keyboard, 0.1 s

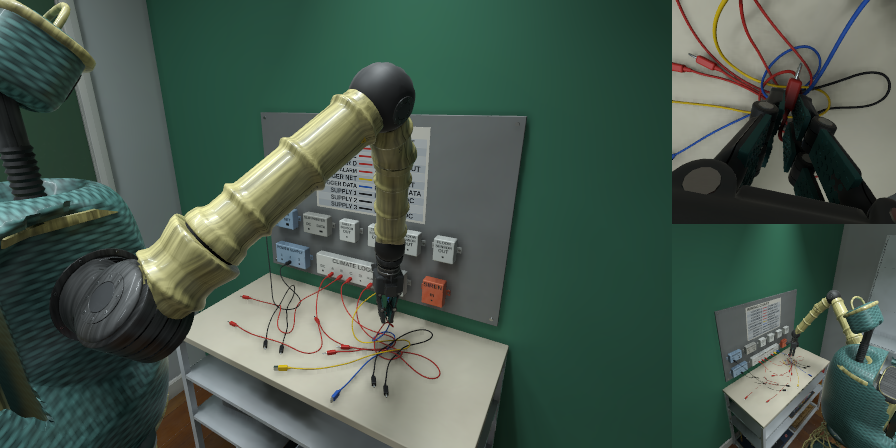R 135 639 982, -2 100 9, 100 1 10, 11. Camera 766, -1 34 94, 100 2 0

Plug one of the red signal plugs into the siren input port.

> d23 r3 s4 e9 x6
